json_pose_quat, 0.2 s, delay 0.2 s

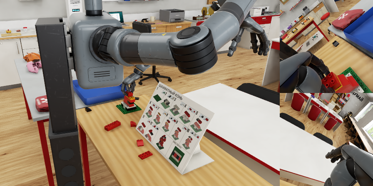R 552 -244 534, 1 0 -100, 100 0 1, 96, tips 17 -13 122, 29 106 123, 6 107 125, -18 107 121. L 290 437 118, 0 1 -100, 98 18 0, 25, tips 17 -24 123, 25 -66 125, 6 -65 124, -14 -43 56. Base. Camera -75 -977 760, 27 87 -40, 96 -30 0
{"right": {"position": [0.552, -0.244, 0.534], "rotation": [0.003, 0.706, 0.708, 0.003], "gripper": 0.096, "thumb": [0.017, -0.013, 0.122], "index": [0.029, 0.106, 0.123], "middle": [0.006, 0.107, 0.125], "ring": [-0.018, 0.107, 0.121]}, "left": {"position": [0.290, 0.437, 0.118], "rotation": [0.005, -0.641, -0.768, -0.006], "gripper": 0.025, "thumb": [0.017, -0.024, 0.123], "index": [0.025, -0.066, 0.125], "middle": [0.006, -0.065, 0.124], "ring": [-0.014, -0.043, 0.056]}, "base": [0.000, 0.000, 0.000]}

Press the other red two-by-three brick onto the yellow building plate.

{"right": {"position": [0.553, -0.243, 0.533]}, "left": {"position": [0.291, 0.437, 0.109], "rotation": [0.004, -0.641, -0.767, -0.005], "gripper": 0.011, "thumb": [0.020, -0.050, 0.115], "index": [0.024, -0.052, 0.120], "middle": [0.006, -0.052, 0.119], "ring": [-0.013, -0.043, 0.056]}}
